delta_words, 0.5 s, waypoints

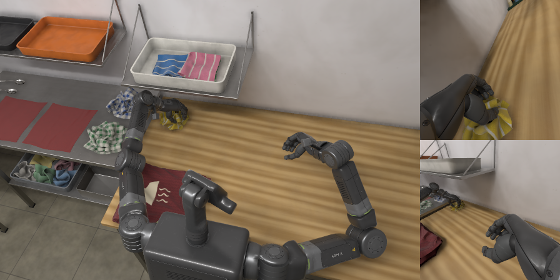R 170 1045 764, -61 79 8, 4 -7 100, 23, tips 15 28 124, 21 65 125, 4 66 125, -12 66 122, -28 68 109. L -274 1245 1142, 12 99 5, -92 13 -37, 31, tips 15 -25 124, 21 -70 125, 4 -71 125, -13 -72 122, -28 -73 109. Base. Camera 1293, -8 78 63, 99 10 0

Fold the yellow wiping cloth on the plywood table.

R up 1 tipaway 0 open 1t499500500i500500500m500500500r500500500l500500500 L down 14 away 2 tipaway 0 open 1t500501500i500499500m500500500r500500500l500500500 B500499500
